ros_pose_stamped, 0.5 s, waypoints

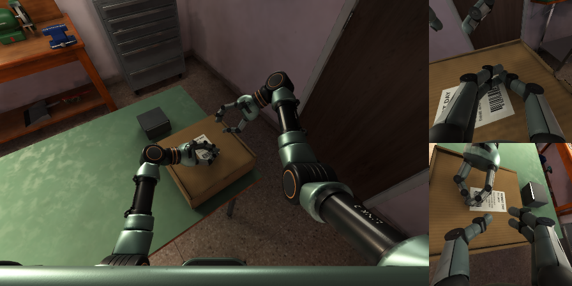R 598 -31 191, -11 75 -65, 77 48 42, 27, tips 0 -23 145, 12 21 147, -12 21 147. L 522 -1 116, 34 -85 -40, -94 -30 -16, 0, tips 0 6 145, 12 -3 147, -12 -4 146. Base. Head 0 54. Camera 125 0 733, 58 0 -81, 0 -100 0
right_pose: {position: {x: 0.5980, y: -0.0311, z: 0.1909}, orientation: {x: -0.367, y: -0.832, z: -0.352, w: 0.221}}
right_gripper: {position: 0.0266}
right_thumb: {thumb_x: 0.0000, thumb_y: -0.0227, thumb_z: 0.1452}
right_index: {index_x: 0.0115, index_y: 0.0210, index_z: 0.1467}
right_middle: {middle_x: -0.0115, middle_y: 0.0211, middle_z: 0.1466}
left_pose: {position: {x: 0.5215, y: -0.0006, z: 0.1163}, orientation: {x: 0.647, y: -0.528, z: 0.481, w: 0.266}}
left_gripper: {position: 0.0000}
left_thumb: {thumb_x: 0.0000, thumb_y: 0.0057, thumb_z: 0.1449}
left_index: {index_x: 0.0115, index_y: -0.0030, index_z: 0.1465}
left_middle: {middle_x: -0.0115, middle_y: -0.0037, middle_z: 0.1460}
base: {forward: 0.0000, left: 0.0000, turn_left: 0.000}
head: {pan: 0.001, tilt: 0.949}

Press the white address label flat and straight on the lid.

right_pose: {position: {x: 0.5974, y: -0.0749, z: 0.2105}, orientation: {x: -0.390, y: -0.824, z: -0.356, w: 0.206}}
right_gripper: {position: 0.0440}
right_thumb: {thumb_x: 0.0000, thumb_y: -0.0310, thumb_z: 0.1452}
right_index: {index_x: 0.0115, index_y: 0.0289, index_z: 0.1468}
right_middle: {middle_x: -0.0115, middle_y: 0.0295, middle_z: 0.1466}
left_pose: {position: {x: 0.5337, y: 0.0094, z: 0.1272}, orientation: {x: 0.650, y: -0.528, z: 0.477, w: 0.266}}
left_thumb: {thumb_x: 0.0000, thumb_y: 0.0029, thumb_z: 0.1438}
left_index: {index_x: 0.0115, index_y: -0.0007, index_z: 0.1454}
left_middle: {middle_x: -0.0115, middle_y: -0.0026, middle_z: 0.1457}
base: {forward: 0.0001, left: 0.0000, turn_left: 0.000}
